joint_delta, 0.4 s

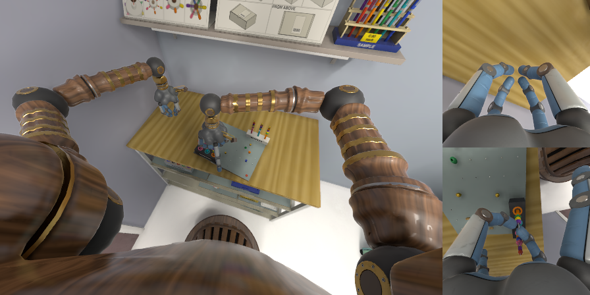R joints 10 83 -99 107 81 -83 -15, 509 134 967, -1 0 -100, -40 92 0, 6, tips 0 -12 163, 132 0 168, 0 13 164, -132 0 168. L joints 61 84 -98 89 84 -81 101, 715 444 961, 0 0 -100, -32 -95 0, 19, tips 0 20 179, 20 0 179, 0 -19 179, -19 0 179. Torso joints 388. Base. Camera 107 17 1619, 53 10 -84, 19 -98 0

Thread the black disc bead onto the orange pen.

R501499499501498501501512t500493500i508500494m500507500r493500495 L500500500500500500500499i500500500m500500500r500500500 B500500500
